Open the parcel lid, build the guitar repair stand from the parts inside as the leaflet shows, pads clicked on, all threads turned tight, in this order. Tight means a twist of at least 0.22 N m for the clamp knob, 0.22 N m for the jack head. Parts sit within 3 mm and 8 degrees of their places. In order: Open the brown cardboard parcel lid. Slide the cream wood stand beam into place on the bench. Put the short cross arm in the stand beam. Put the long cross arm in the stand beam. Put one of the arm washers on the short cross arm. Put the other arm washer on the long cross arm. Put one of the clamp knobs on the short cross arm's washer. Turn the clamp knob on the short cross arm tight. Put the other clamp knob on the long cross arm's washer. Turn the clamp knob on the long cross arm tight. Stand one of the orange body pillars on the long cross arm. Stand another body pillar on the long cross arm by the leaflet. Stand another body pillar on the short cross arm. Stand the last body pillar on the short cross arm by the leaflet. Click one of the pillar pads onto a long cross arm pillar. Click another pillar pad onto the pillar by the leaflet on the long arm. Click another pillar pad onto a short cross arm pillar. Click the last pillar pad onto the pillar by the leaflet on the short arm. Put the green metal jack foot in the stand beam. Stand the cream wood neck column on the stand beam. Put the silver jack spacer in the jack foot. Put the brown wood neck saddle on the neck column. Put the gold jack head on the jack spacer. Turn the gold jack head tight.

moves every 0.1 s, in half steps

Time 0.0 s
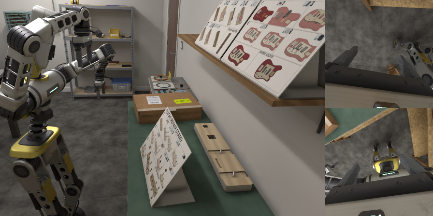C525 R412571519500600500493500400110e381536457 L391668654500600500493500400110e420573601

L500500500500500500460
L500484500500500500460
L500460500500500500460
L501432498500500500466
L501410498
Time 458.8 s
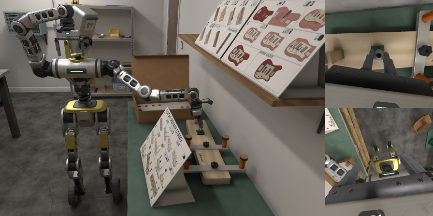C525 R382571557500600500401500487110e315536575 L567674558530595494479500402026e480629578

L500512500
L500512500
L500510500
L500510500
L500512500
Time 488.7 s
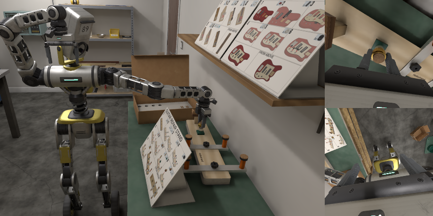C525 R387571518500600500401500487110e320537536 L566672558500600500531500405037e495612547

L501502497
L502500499
L501500502
hold
L499500503
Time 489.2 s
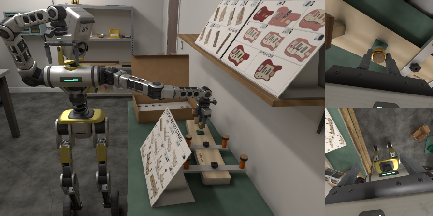C525 R387571518500600500401500487110e320537536 L566673558500600500531500405037e495613547

hold
L500502500
L500504500
L500508500
L500510500
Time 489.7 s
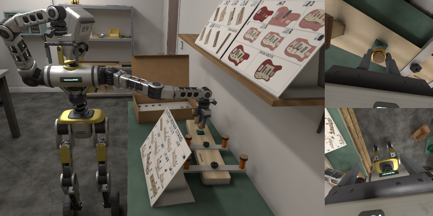C525 R387571518500600500401500487110e320537536 L566673558500600500531500405037e495613547

L500514500
L502500499
hold
hold
hold
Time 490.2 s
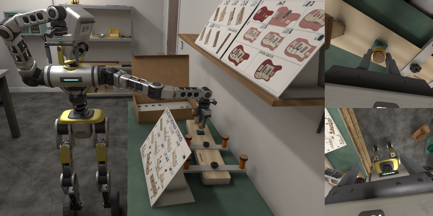C525 R387571518500600500401500487110e320537536 L567673558500600500531500405037e495613547

hold
hold
L500502500500546500500
L498502501500592500500
L498502501500610500500
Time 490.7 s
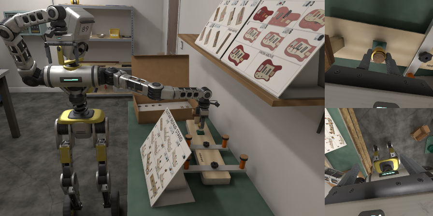C525 R387571518500600500401500487110e320537536 L566673558500600500488500401037e495614547

L500502500500610500500e500502500
L501502502500610500500
L501502502500610500500
L501502502500612500500e501500502
L501502502500612500500
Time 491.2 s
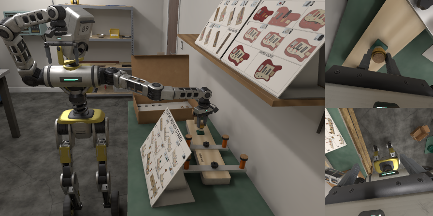C525 R387571518500600500401500487110e320537536 L566673557500600499408500460037e495614547

L501502502500610500500
L501502502500610500500
L502502504502610499500e499498498
L502502504502610499500
L502502504500610500500
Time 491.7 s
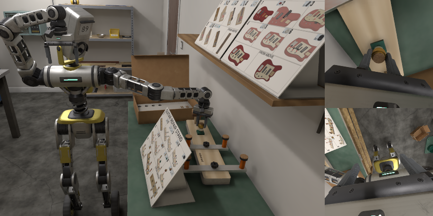C525 R387571518500600500401500487110e320537536 L566673557499600500418500558037e495615547

L502502504500604500500
L502502504499566498500
L504502503501524497500
hold
hold
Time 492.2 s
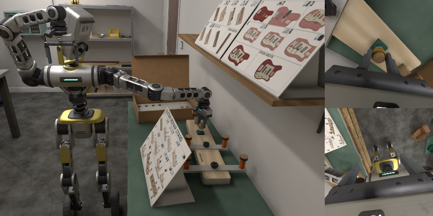C525 R387571518500600500401500487110e320537536 L566673558500600499447500585037e495616547

L500500500500500500500
hold
hold
hold
L500502500500500500510
L500502500500500500508
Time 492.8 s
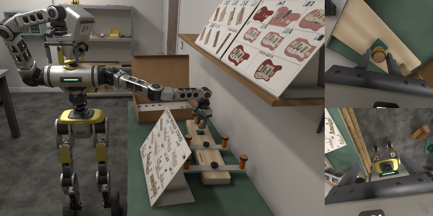C525 R387571518500600500401500487110e320537536 L566673558500600500448500585046e495616547

hold
L502500499
L500498500500496500500
L501500502500462500500
L501502502500422500500
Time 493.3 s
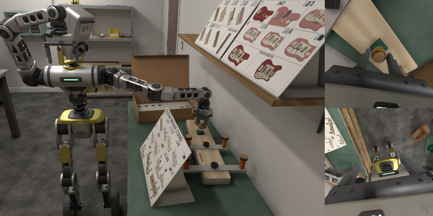C525 R387571518500600500401500487110e320537536 L566674558500600499432500573045e495616547

L501502502500400500500
L500500500500394500500
L500500500500394500500e501490497
L500500500501394502500
L500500500501394502500
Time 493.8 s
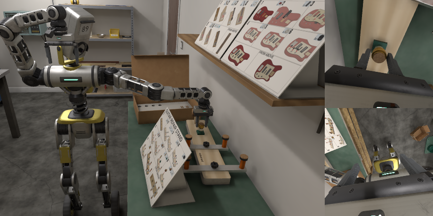C525 R387571518500600500401500487110e320537536 L566674558500600500401500484045e495615547

L500500500500394500500
L500500500500394500500
L500498500500394500500
L500498500500394500500
L500500500500394500500e502492499
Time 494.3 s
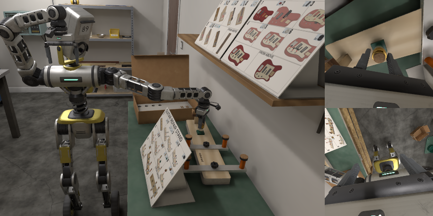C525 R387571518500600500401500487110e320537536 L566673558500600500459500409045e495615547

L500502500500396500500
L500500500500396500500
L500500500500394500500
L500500500500394500500
L500500500500394500500e503496501
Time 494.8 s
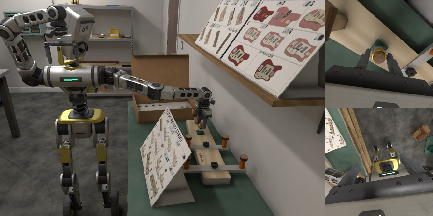C525 R387571518500600500401500487110e320537536 L566674558500600500554500416045e495614547

L500500500500394500500
L500500500500394500500
L500500500500394500500
L502500499500394500500e504494503
L500500500500394500500
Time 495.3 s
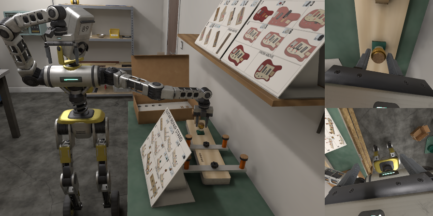C525 R387571518500600500401500487110e320537536 L566674558500600500600500499045e495613547

L500500500500394500500
L500500500500396500500
L500500500500430500500
L500500500500472500500
hold
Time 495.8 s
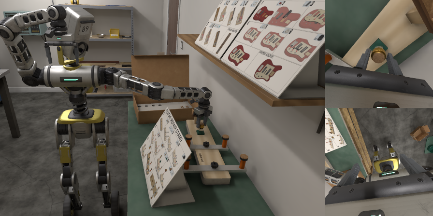C525 R387571518500600500401500487110e320537536 L566674558500600500582500557045e495613547

L500500500500500500460
L500500500500500500460
L501500502500500500490
L501500502500500500490
L501500502500504500490
L500500500500536500500e499492498
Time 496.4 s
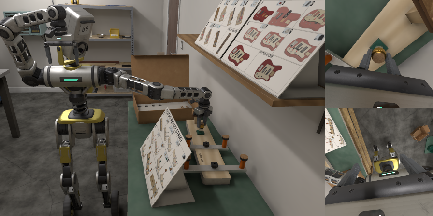C525 R387571518500600500401500487110e320537536 L566674558500600500585500553037e495613547

L500500500500578500500
L500500500500600500500
L501500502500604500500
L501500502500606500500
L501500502500606500500
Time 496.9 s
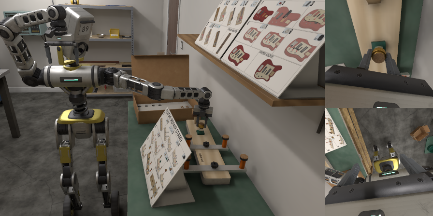C525 R387571518500600500401500487110e320537536 L566674558500600500593500464037e495614547

L500500500500606500500e499496498
L500500500500606500500
L500500500500606500500
L501500502500606500500
L501500502500606500500
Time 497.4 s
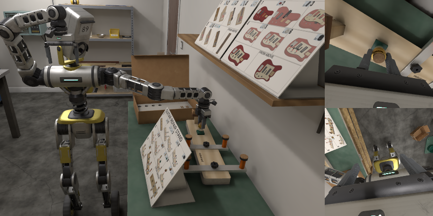C525 R387571518500600500401500487110e320537536 L566674558500600500521500402037e495614547

L500500500500606500500
L500500500500606500500e503498501
L500500500500606500500
L500500500500606500500
L500500500500606500500
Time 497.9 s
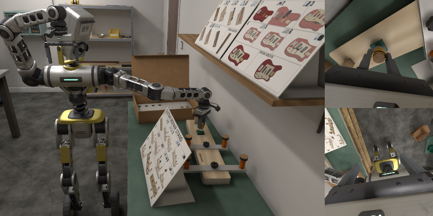C525 R387571518500600500401500487110e320537536 L566674558500600500430500429037e495615547

L501500502500606500500e504498503
L501500502500606500500
L500500500500606500500
L500500500500606500500
L500500500500606500500
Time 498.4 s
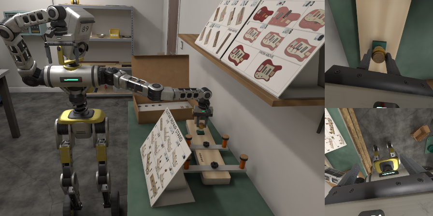C525 R387571518500600500401500487110e320537536 L566674558500600500402500519037e495615547

L501500502500606500500e498500501
L501500502500606500500
L501500502500602500500
L501500502500570500500
L500500500500528500500
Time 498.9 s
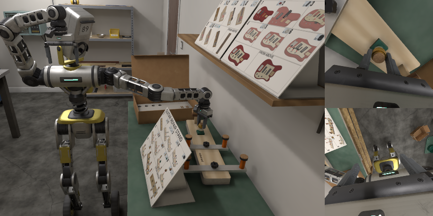C525 R387571518500600500401500487110e320537536 L566674558499600500446500584037e495616548

hold
hold
L501500502500500500510
L501500502500500500508
hold
hold
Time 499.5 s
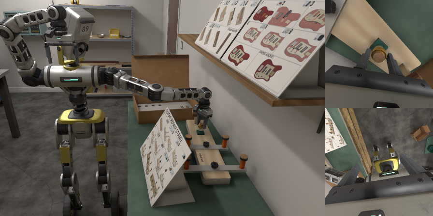C525 R387571518500600500401500487110e320537536 L566674558499600500446500584045e495616548

L499500498500484500500
L499500498500444500500
L499500498500410500500e500490496
L500500500500398500500
L500500500500396500500
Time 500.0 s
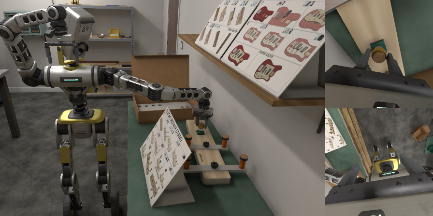C525 R387571518500600500401500487110e320537536 L566674558500600499409500542045e495615547

L500500500502394499500
L500500500500394500500
L500500500500394500500
L500500500501394502500e502494504
L500500500501394502500
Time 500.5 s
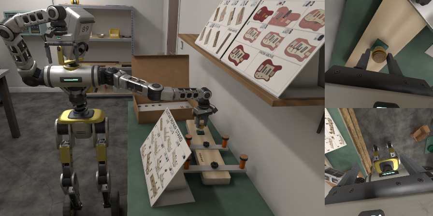C525 R387571518500600500401500487110e320537536 L566674558500600500415500447045e495615547

L500500500500394500500
L500500500500396500500
L500500500500396500500e499492498
L500500500500394500500
L500500500500394500500
